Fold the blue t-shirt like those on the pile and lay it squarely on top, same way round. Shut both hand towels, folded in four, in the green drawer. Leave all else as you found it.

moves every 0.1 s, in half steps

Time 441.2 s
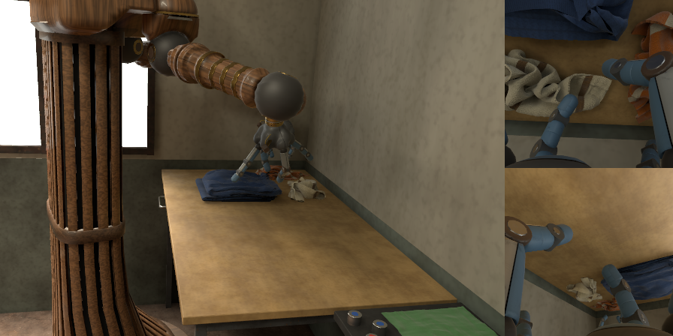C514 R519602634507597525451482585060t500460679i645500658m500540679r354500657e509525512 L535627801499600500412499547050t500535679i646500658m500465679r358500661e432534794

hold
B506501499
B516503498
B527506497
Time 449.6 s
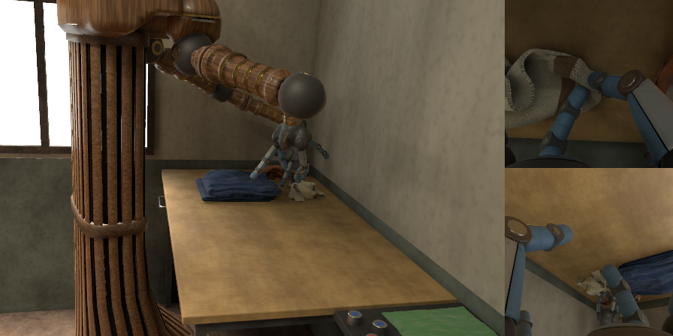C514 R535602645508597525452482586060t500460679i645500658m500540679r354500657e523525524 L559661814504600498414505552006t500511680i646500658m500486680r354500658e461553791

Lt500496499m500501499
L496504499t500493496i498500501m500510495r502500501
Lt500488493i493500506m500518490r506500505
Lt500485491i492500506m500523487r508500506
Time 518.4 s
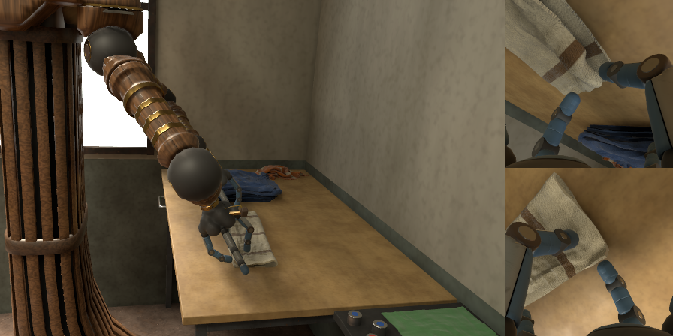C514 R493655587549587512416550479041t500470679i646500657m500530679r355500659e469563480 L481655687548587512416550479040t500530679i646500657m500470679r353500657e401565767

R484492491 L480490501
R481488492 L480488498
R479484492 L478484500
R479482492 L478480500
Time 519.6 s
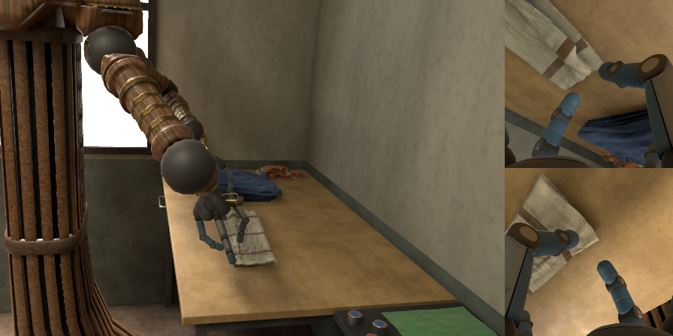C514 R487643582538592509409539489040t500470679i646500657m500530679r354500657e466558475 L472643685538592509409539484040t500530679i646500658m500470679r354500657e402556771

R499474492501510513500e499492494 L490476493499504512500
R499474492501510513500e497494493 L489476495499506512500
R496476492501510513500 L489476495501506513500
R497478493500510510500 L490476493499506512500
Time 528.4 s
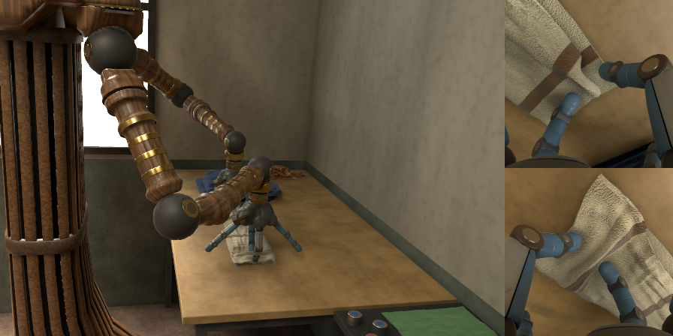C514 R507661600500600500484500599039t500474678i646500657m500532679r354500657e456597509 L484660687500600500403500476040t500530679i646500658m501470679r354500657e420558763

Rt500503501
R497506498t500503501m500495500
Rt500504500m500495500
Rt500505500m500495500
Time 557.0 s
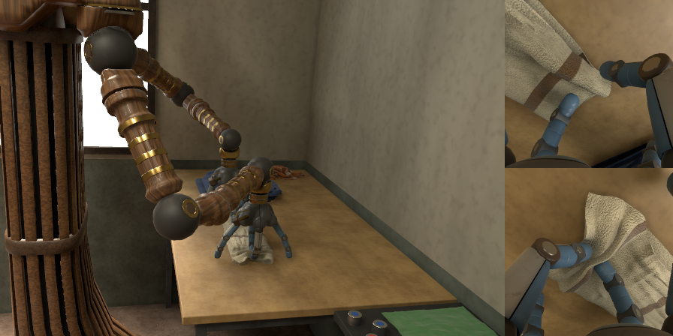C514 R506661600500600500484500599012t500492676i616500677m500524677r384500677e456598509 L479657683500600500403500476044t500532679i646500658m500468679r356500659e421557764

L498490506t500495500m500504500
L498490506t500495500m500504500
Lt500495500m500504500
Lt500495500m500504500
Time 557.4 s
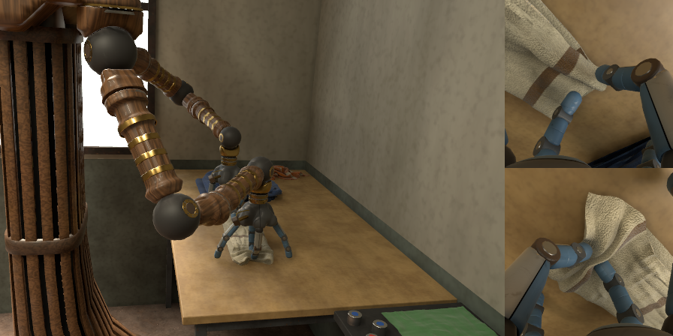C514 R506661600500600500484500599012t500492676i616500677m500524677r384500677e456598509 L479655684500600500403500476031t500524679i646500658m500473679r357500660e420556765

Lt500495500m500505500
Lt500495500m500505500
Lt500495500m500505500
Lt500495500m500505500
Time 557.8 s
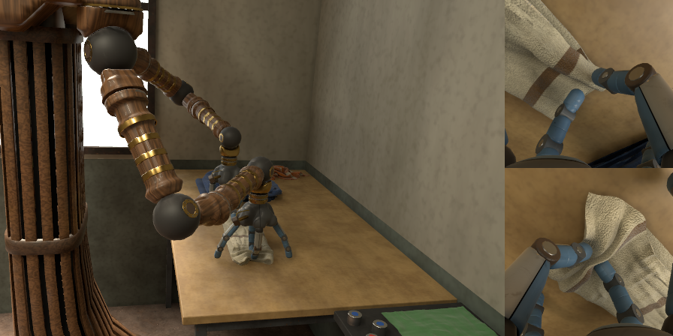C514 R506661600500600500484500599012t500492676i616500677m500524677r384500677e456598509 L479655684500600500403500476019t500518679i646500658m500479679r357500660e420556765

Lt500495500m500505500
Lt500495500m500505500
Lt500495500m500505500
Lt500494500m500505500
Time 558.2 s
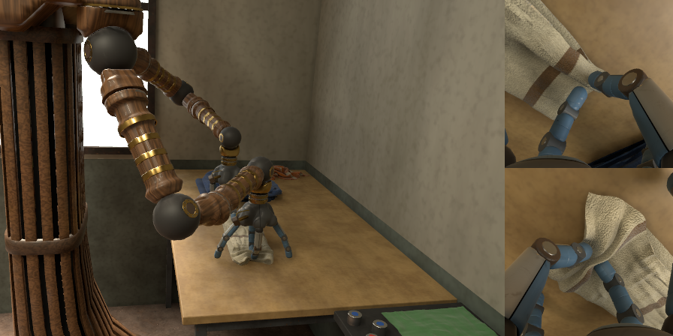C514 R506661600500600500484500599012t500492676i616500677m500524677r384500677e456598509 L479655684500600500403500476008t500512679i646500658m500484679r357500660e420556765

Lt500494500m500506500
Lt500494500m500506500
Lt500494500m500506499
Lt500494500m500507499
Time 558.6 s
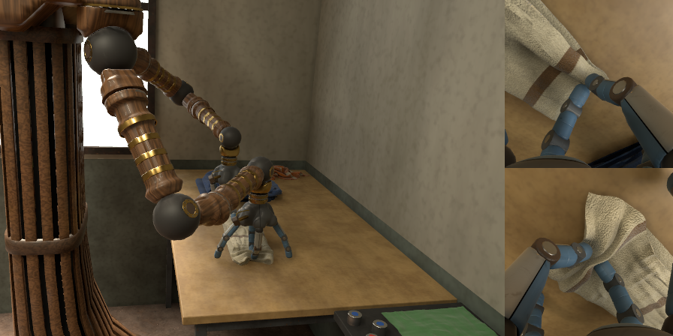C514 R506661600500600500484500599012t500492676i616500677m500524677r384500677e456598509 L479655684500600500403500476000t500507681i646500658m500488681r357500660e420556765

Lm500509500
Lm500510500
Lt500494497m500508495
Lt500490495i496500503m500512491r500500499
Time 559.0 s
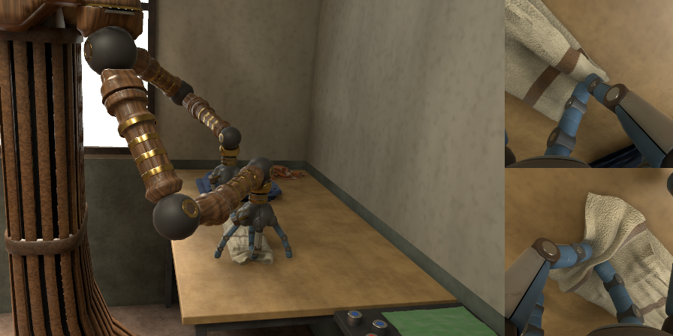C514 R506661600500600500484500599012t500492676i616500677m500524677r384500677e456598509 L479655684500600500403500476000t500506681i646500658m500491682r357500660e420556765

Lt500486493i492500506m500516488r504500503
Li492500506r508500506
Li492500506r507500505
L500502500i492500506r504500503
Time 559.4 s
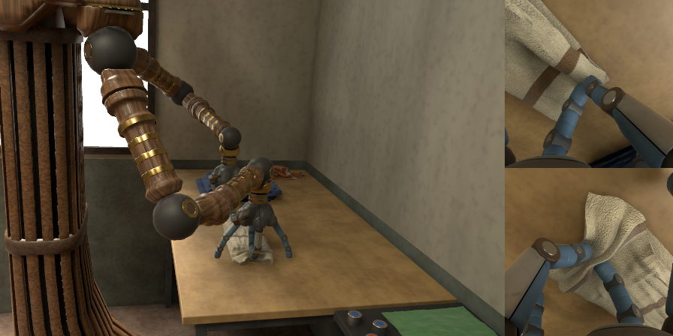C514 R506661600500600500484500599012t500492676i616500677m500524677r384500677e456598509 L479655684500600500403500476000t500503681i637500664m500489681r369500669e420556765

L504504501i492500505r501500501
L506504502i492500505
L506504502i492500505r499500499
L506504502i492500505
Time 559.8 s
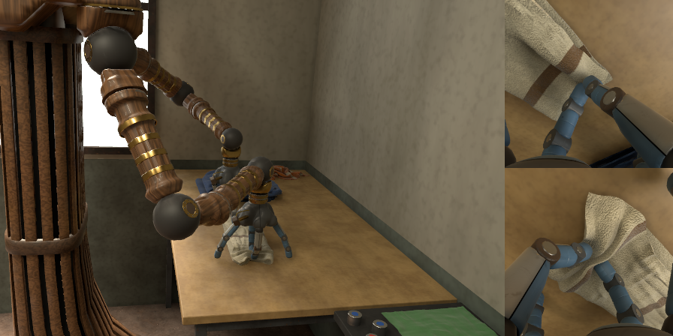C514 R506661600500600500484500599012t500492676i616500677m500524677r384500677e456598509 L481657684500600500403500476000t500503681i628500670m500489681r370500671e421556764

L507504500501500498500i492500504
L509502501i492500504r503500502
L508502503i492500504r505500503
L509502504
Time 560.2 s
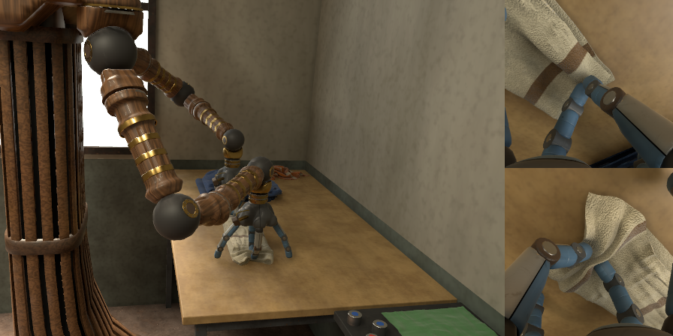C514 R506661600500600500484500599012t500492676i616500677m500524677r384500677e456598509 L483657685500600500403500476000t500503681i617500676m500489681r374500673e421557764

L510500502r502500501
L509500501r502500501
L509500501r502500501
L509500501
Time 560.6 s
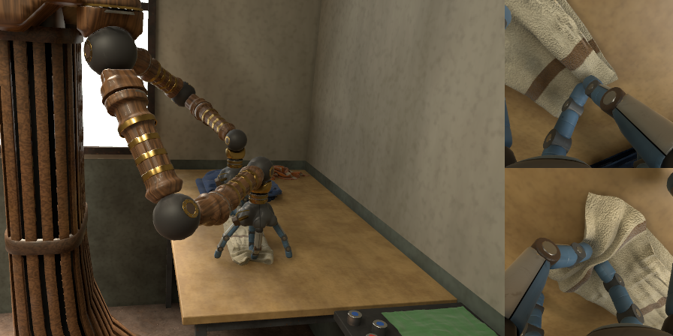C514 R506661600500600500484500599012t500492676i616500677m500524677r384500677e456598509 L485658686500600500403500476000t500503681i615500677m500489681r377500674e422557763

L509500504r502500501
L509500504r502500501
L508498503
Lr502500501
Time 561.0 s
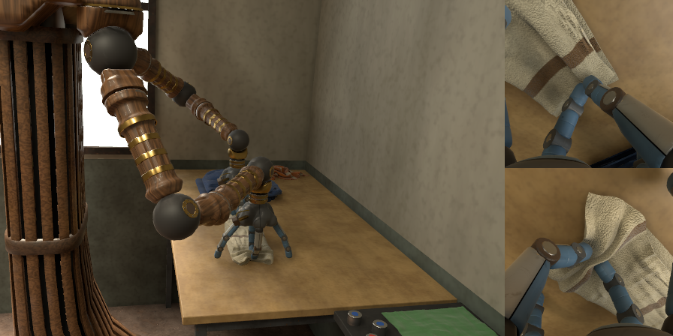C514 R506661600500600500484500599012t500492676i616500677m500524677r384500677e456598509 L487658687500600500403500476000t500503681i615500677m500489681r378500675e423557763

hold
hold
L498486499t500493496i503500499m500514491r498500499e509488501
L500472500t500510501i514500493m500497496r488500493
L500466500t500524500i521500487m500475501r480500487
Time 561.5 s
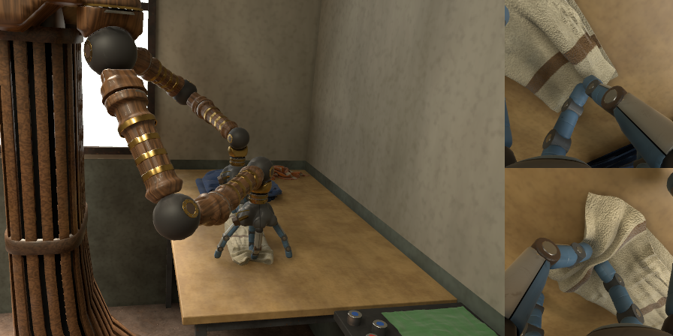C514 R506661600500600500484500599012t500492676i616500677m500524677r384500677e456598509 L488655687501600500403501476000t500504681i619500676m500489680r376500674e424554764

L497466500t500533499i525500484m500471500
L496464502t500527499i518500487m500475500r490500492
L496460502t500516498i511500492r493500494
L495460504500500503500t500507499i504500496m500495499
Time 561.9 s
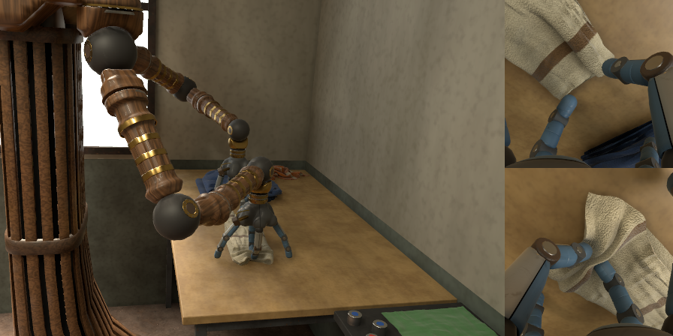C514 R506661600500600500484500599012t500492676i616500677m500524677r384500677e456598509 L487647687501600500403501476055t500537680i642500661m500462679r361500664e423551766

L491460506i505500496r495500496e503474510
L491460509500500500500r495500496
L486460512i503500497r495500496
L482462515i501500499r497500497
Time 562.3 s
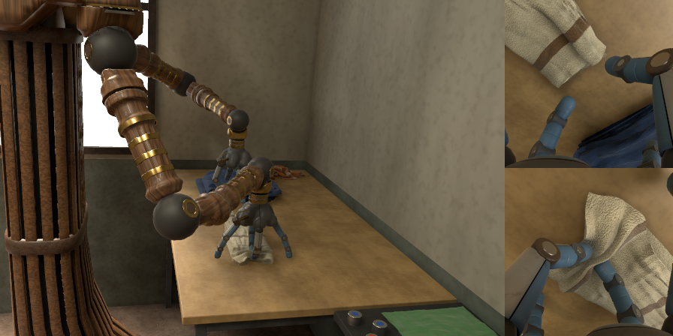C514 R506661600500600500484500599012t500492676i616500677m500524677r384500677e456597509 L485638689500600500403500476060t500540679i646500657m500461679r356500660e421546769

L483462517
L483464517
L480466518
L479468520e482474515
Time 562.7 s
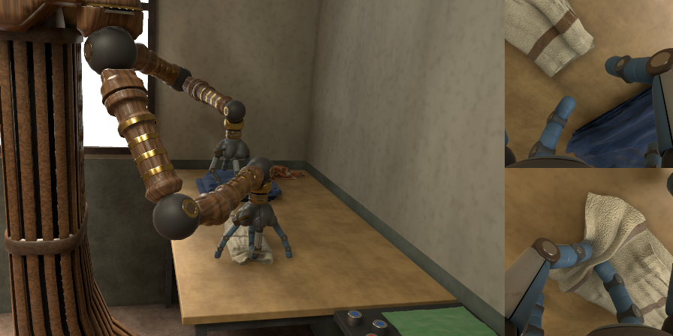C514 R506661600500600500484500599012t500492676i616500677m500524677r384500677e456597509 L482631693500600500403500476060t500540679i647500657m500461679r354500658e416541772

L479470520e482472515
L480474518
L481478516
L487486508
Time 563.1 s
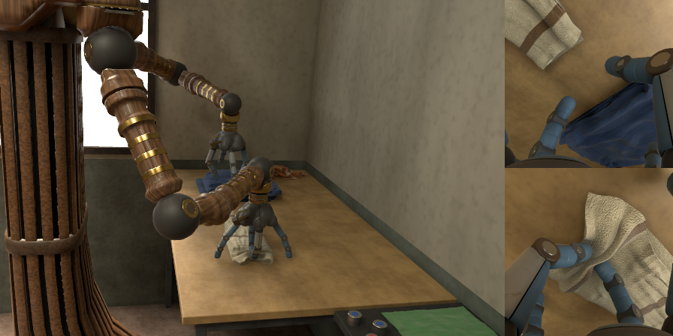C514 R506661600500600500484500599012t500492676i616500677m500524677r384500677e456597509 L477625698500600500403500476060t500540679i646500657m500461679r354500658e411536776

hold
hold
hold
hold
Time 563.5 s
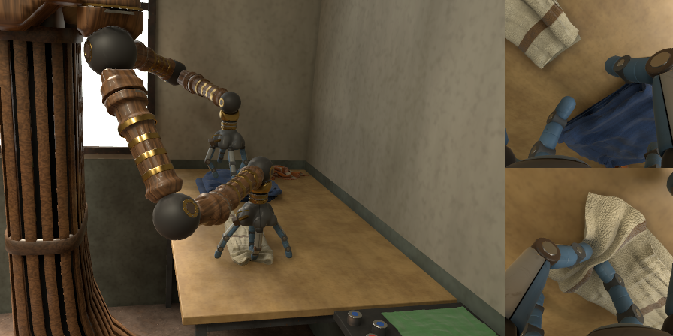C514 R506661600500600500484500599012t500492676i616500677m500524677r384500677e456597509 L477624698500600500403500476060t500540679i646500657m500461679r354500658e411536776

L506506492t500497500m500503500
L513512485t500498499i499500501m500503499
L517516480t500494498i496500504m500508497r504500503
L517518480498500499500t500499500i499500500m500501500r499500500
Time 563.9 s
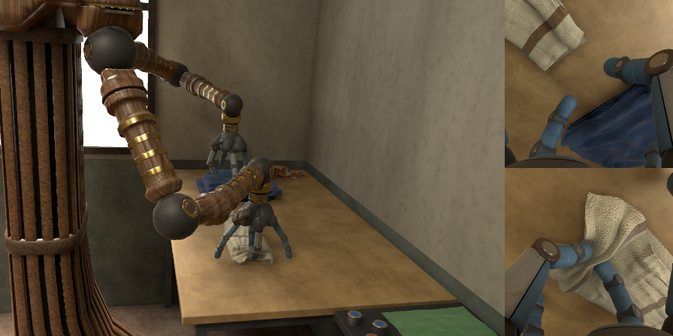C514 R506661600500600500484500599012t500492676i616500677m500524677r384500677e456597509 L479627696500600500403500476053t500537678i646500658m500464678r355500658e414538774

L517518480t500497499i499500501m500504499r501500501
L517520480t500501501i502500498m500499501r497500498
L517522480t500499500i501500499m500501500r499500500
L517524483498500499500t500497499i497500503m500505498r504500503
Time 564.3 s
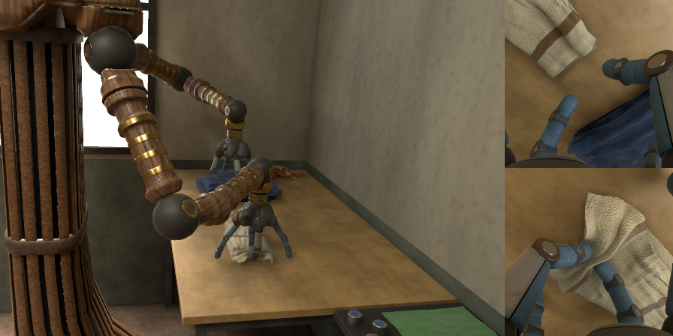C514 R506661600500600500484500599012t500492676i616500677m500524677r384500677e456597509 L483632691500600499403500476050t500536678i645500658m500466678r354500657e419542771

L517524483t500501500i501500499m500499500r501500500
L515526481498500499500t500498499i499500501m500503499r500500499
L513528482t500501501i502500498m500497502r494500495e520514485
L510528485498500499500t500499500i500500499m500501500r494500495
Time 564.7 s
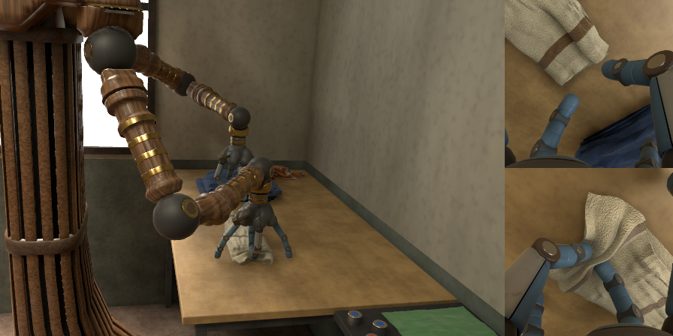C514 R506661600500600500484500599012t500492676i616500677m500524677r384500677e456597509 L487638688500600498403500476047t500534678i645500659m500467677r360500663e422546768

L511528488t500497499i496500503m500505498r497500498
L510530490498500499500t500500501i501500499m500499501r497500497
L507530490
L505530493498500499500
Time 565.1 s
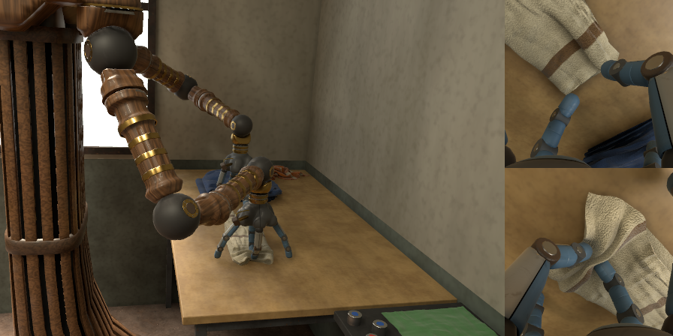C514 R506661600500600500484500599012t500492676i616500677m500524677r384500677e456597509 L490645686500600497403499476047t500534679i645500658m500467678r355500659e424550765

L503530495
L502530497
L501528496
L502528497e506510492
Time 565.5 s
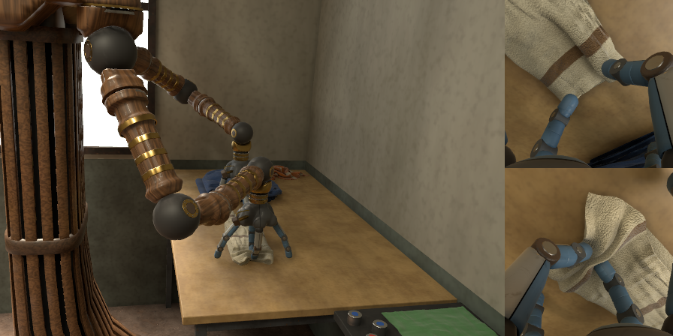C514 R506661600500600500484500599012t500492676i616500677m500524677r384500677e456597509 L490652685500600497403499476049t500535679i646500658m500466679r354500658e424554763

L501528498
L500528497
L500526497
L498522499
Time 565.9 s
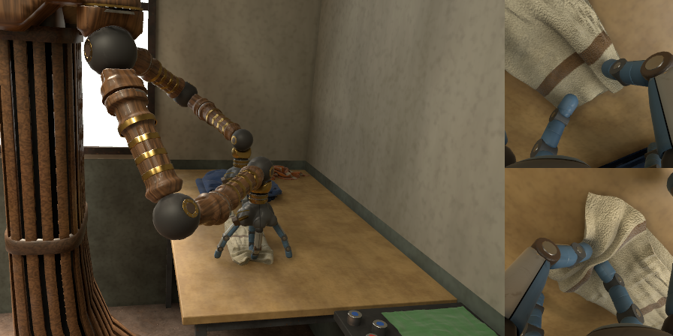C514 R506661600500600500484500599012t500492676i616500677m500524677r384500677e456597509 L491658684500600497403499476049t500535679i646500658m500466679r354500658e425557762

L498512499
hold
hold
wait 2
L498500499
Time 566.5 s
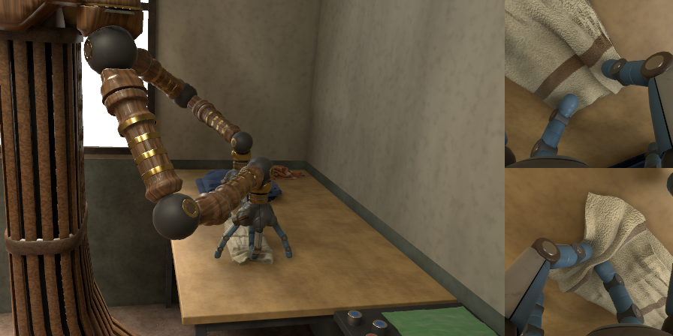C514 R506661600500600500484500599012t500492676i616500677m500524677r384500677e456597509 L491660684501600497403500476049t500535679i646500658m500466679r354500658e424558761

L498502499
L498502499
L498502499
L498502499m500499500
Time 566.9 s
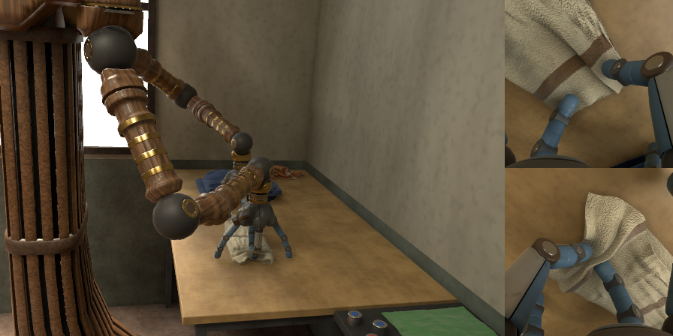C514 R506661600500600500484500599012t500492676i616500677m500524677r384500677e456597509 L491660684500600497403500476049t500534679i646500658m500466679r354500658e424558761

L498502499
hold
hold
hold
Lm500499500
hold
Lt500501500
hold
Lm499498501
L498502499t500501500
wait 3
Lm500499501
hold
hold
